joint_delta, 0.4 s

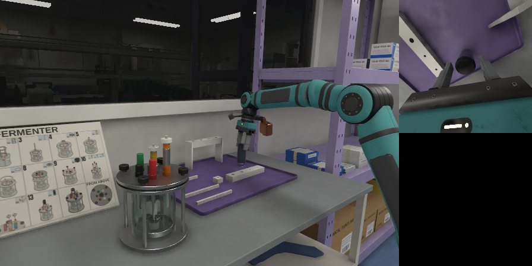R joints 12 25 72 10 81 94, 904 -134 904, 5 17 -98, 95 -30 0, 59. Base. Camera 18 842 1212, 77 -61 -19, -62 -78 2

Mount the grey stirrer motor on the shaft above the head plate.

R500500502500498500460 B500500500
